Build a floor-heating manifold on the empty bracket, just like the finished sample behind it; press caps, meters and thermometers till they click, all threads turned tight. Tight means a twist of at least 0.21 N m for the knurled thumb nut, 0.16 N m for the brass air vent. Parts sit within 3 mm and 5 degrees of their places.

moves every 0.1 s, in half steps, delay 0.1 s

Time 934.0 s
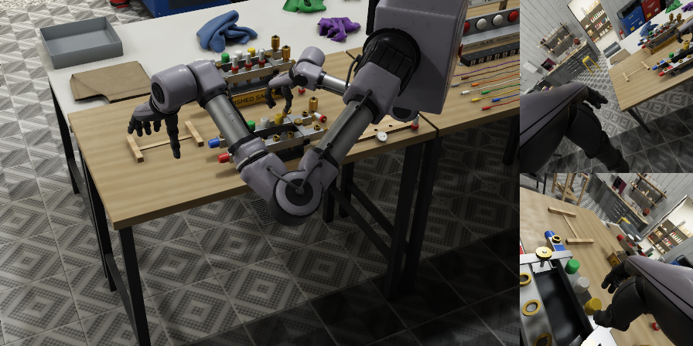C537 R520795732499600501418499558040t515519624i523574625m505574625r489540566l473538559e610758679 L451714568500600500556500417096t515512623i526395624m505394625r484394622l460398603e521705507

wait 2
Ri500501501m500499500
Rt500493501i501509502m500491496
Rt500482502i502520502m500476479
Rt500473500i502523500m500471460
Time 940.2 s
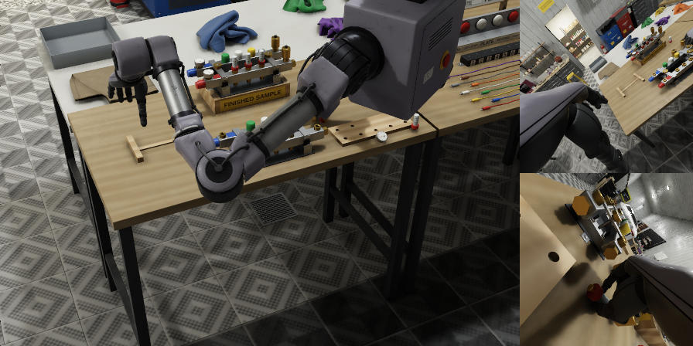C537 R556824764473591531409487461007t515531625i522562626m505544574r489540566l473538560e634746704 L432714601500600500534500406096t515512623i526395624m505394625r484394622l460398603e485705524

Rt500505500i500495500
Rt501508498i499492497m500500499r500500499l500500499
Rt502518493i498482492m500500497r500500497l500500497
Rt504527487i498474486
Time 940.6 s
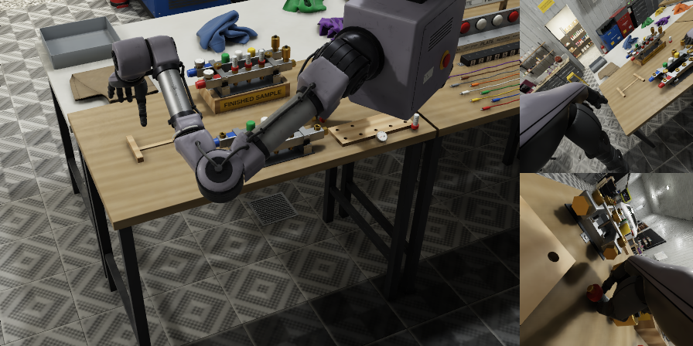C537 R556824764473591531409487461004t514533625i522560626m505544574r489540566l473538560e634746704 L432714601500600500534500406096t515512623i526395624m505394625r484394622l460398603e485705524

Rm500500497r500500497l500500497
Rt506527488i498474487m500500497r500500497l500500498
Rt508527489m500500497r500500497l500500498
Rm500500497r500500497l500500498
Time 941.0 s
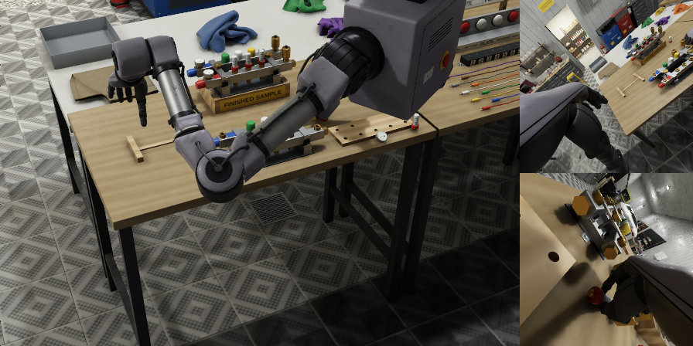C537 R556824764473591531409487461001t511535623i521558625m505544570r489540562l473538556e634746704 L432714601500600500534500406096t515512623i526395624m505394625r484394622l460398603e485705524

R500496500
R500490500t509527489m500500497r500501497l500501498
R500474500
R500458500500502500500t510527489m500500497l500501498
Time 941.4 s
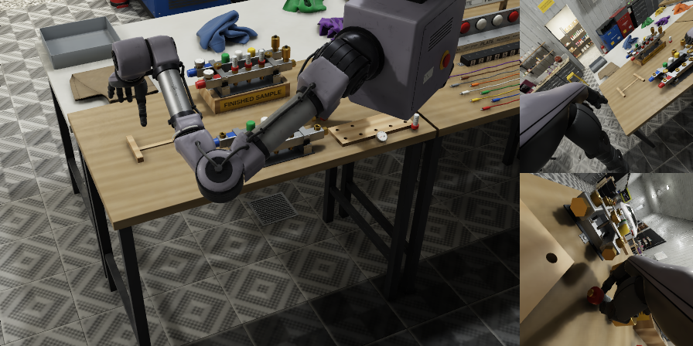C537 R556822764473591531409487461001t511535623i521558625m505544566r488541558l473538553e634746704 L432714601500600500534500406096t515512623i526395624m505394625r484394622l460398603e485705524

R503448500499508501500i498474487r500501499
R506446500499516501500
R510462501500532500500m500501499r500501499l500501499
R511482503500546500500
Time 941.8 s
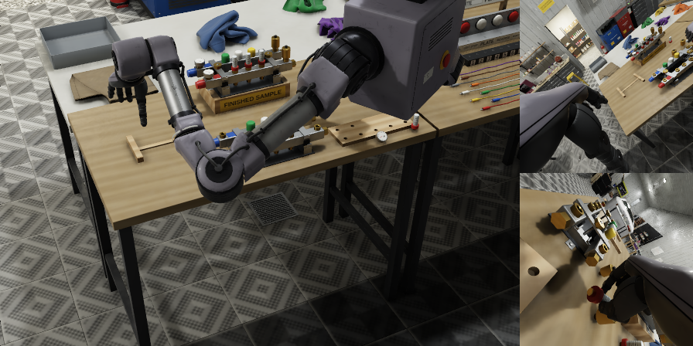C537 R557812764476591533406487469001t512535624i521559625m505544564r488542556l473539552e642743704 L432714601500600500534500406096t515512623i526395624m505394625r484394622l460398603e485705524

R514498503500556500500
R516508504500564500500
R516512504500564500500
R514514503501564499500
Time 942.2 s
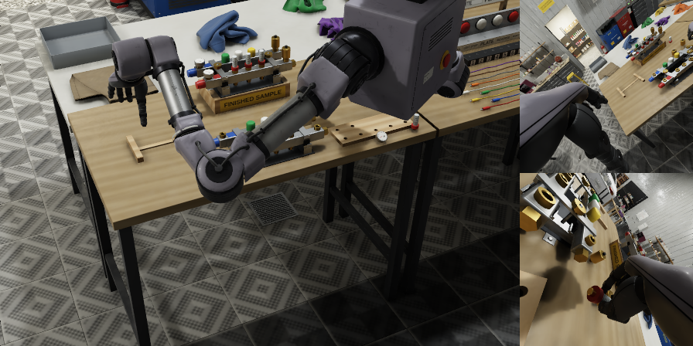C537 R560811765489592538401487504002t513535624i521559625m505545563r488542556l472540551e644747693 L432714601500600500534500406096t515512623i526395624m505394625r484394622l460398603e485705524

R516514504501566499500
R516514504503566500500
R514514506503566500500
R516514507501566499500t510528488r500501500l500501500
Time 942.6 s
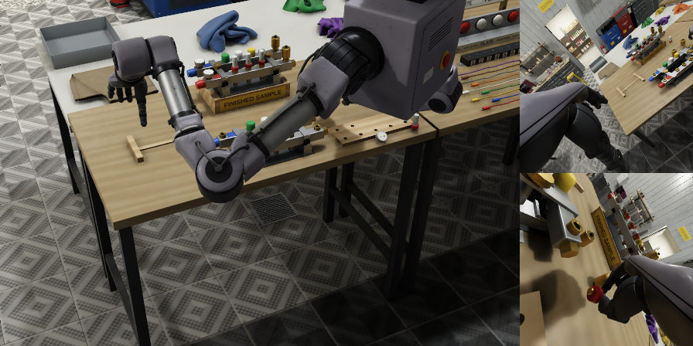C537 R565814766510592538416487553002t513535624i521559625m505545563r488542556l472540551e637753681 L432714601500600500534500406096t515512623i526395624m505394625r484394622l460398603e485705524

R516514507501564499500
R517514508499564499500
R517516508499564499500
R514516508501562499500
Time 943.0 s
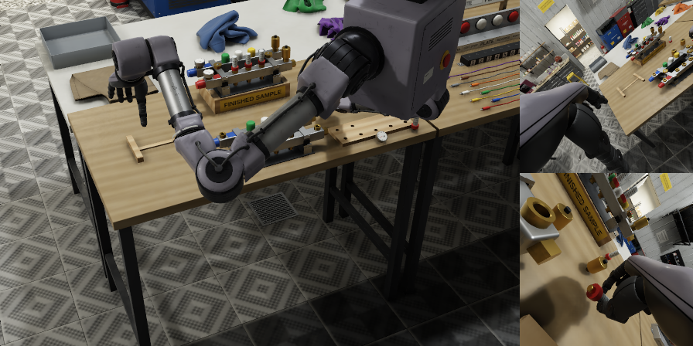C537 R569817768525592529449487585003t516534624i521559625m505545563r488543556l472541551e627756678 L432714601500600500534500406096t515512623i526395624m505394625r484394622l460398603e485705524

R514520506501556499500
R513522504499546499500
R509518503499528499500
R504514501500514497500t506528488
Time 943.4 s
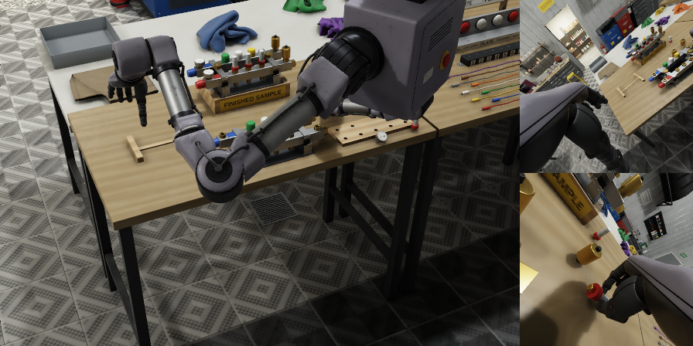C537 R572821769534592518483487598003t516534624i521559625m505545563r488543556l472541551e616757680 L432714601500600500534500406096t515512623i526395624m505394625r484394622l460398603e485705524

hold
hold
hold
R500502500
hold
